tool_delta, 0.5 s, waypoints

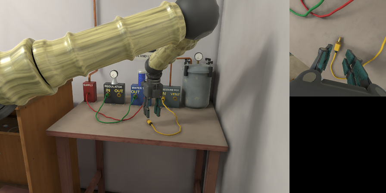R 41 416 1048, -2 100 7, 94 -1 35, 42. Base. Camera 487, 0 31 95, 100 -2 0

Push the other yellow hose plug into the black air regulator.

R493496551 B500500500
